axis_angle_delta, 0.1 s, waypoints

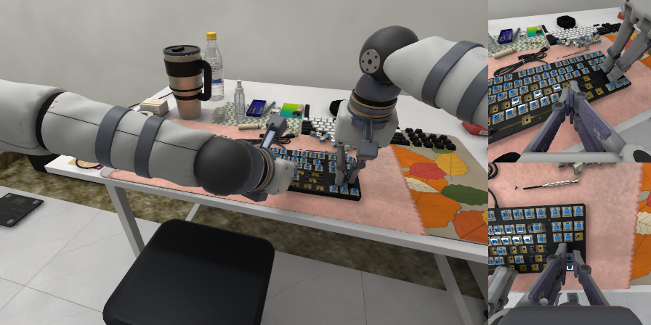R 599 -63 795, 18 0 -98, -1 -100 0, 10. L 569 48 795, 78 -27 -57, -33 -94 0, 0. Camera 170 24 1101, 78 22 -58, 27 -96 0

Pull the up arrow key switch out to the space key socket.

right position: 0.0 0.0 -0.1; rotation: -0.16 -0.63 0.76 0.1; gripper: 0.0
left position: 0.0 0.0 -0.1; rotation: 0.98 0.16 -0.07 0.5; gripper: 0.0
